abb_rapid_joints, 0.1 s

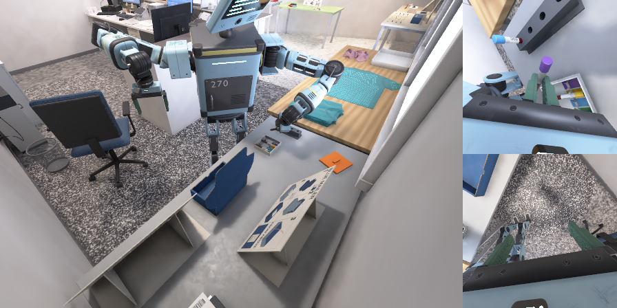R joints 17 116 5 130 116 -81 38, 298 -384 347, 0 0 -100, -1 -100 0, 110. L joints 96 57 -115 120 100 -83 -38, 235 276 95, -55 4 -83, 82 -13 -55, 12. Torso joints 497. Base. Camera 1165 -195 860, -70 13 -70, 19 98 -1
T_ROB_R: MoveAbsJ [17.0,115.7,5.5,129.7,116.2,-81.3,38.3], vmax, fine, tool0;
T_ROB_R: g_MoveTo 110.0;
T_ROB_L: MoveAbsJ [95.9,56.8,-115.3,120.4,100.4,-82.7,-37.8], vmax, fine, tool0;
T_ROB_L: g_MoveTo 11.5;
Set_torso [497.0];
Set_base [0.0,0.0,0.0];

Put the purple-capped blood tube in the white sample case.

T_ROB_R: MoveAbsJ [16.5,115.7,5.6,129.6,116.1,-81.1,38.3], vmax, fine, tool0;
T_ROB_L: MoveAbsJ [92.4,59.5,-112.2,121.0,98.7,-75.4,-59.2], vmax, fine, tool0;
T_ROB_L: g_MoveTo 0.0;
Set_torso [497.9];
